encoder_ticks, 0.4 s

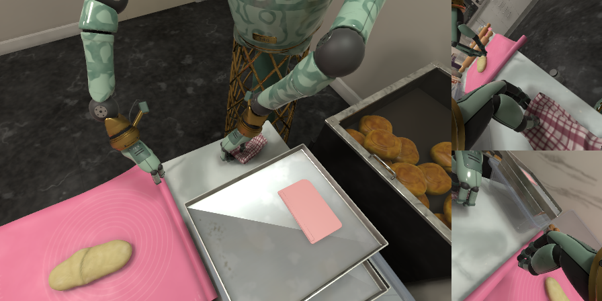R joints 93 23 21 62 34 -31 -114, 471 -163 787, 2 3 -100, 49 87 4, 0, tips 12 36 103, 19 42 105, 3 41 104. L joints 86 -6 31 97 25 33 -70, 306 -11 721, -14 14 -98, -69 69 20, 23, tips 12 -21 105, 18 -57 105, 4 -58 105. Torso joints 693. Camera 682 93 1355, -50 -18 -85, -32 95 -1
3104,2314,2289,2753,2436,1699,755,0,12,36,103,19,42,105,3,41,104,3026,1980,2403,3148,2327,2429,1250,23,12,-21,105,18,-57,105,4,-58,105,693

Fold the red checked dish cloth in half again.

3104,2314,2289,2753,2436,1699,755,0,12,37,103,19,40,105,3,41,104,3044,2057,2444,3263,2208,2528,1290,35,12,-16,104,18,-63,105,4,-63,105,693
